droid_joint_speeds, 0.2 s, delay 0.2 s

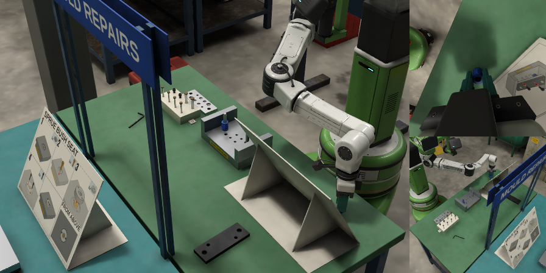R joints -29 83 -96 78 84 -82 -30, 634 552 887, 0 0 -100, 67 74 0, 23. Torso joints 408. Base. Camera 1597 1390 2103, -40 -68 -61, -85 52 -3

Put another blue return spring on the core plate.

[0.42, 0.12, 0.11, 0.61, 0.05, -0.17, 0.41, 1.00, -0.001, 0.000, 0.000, 0.00]
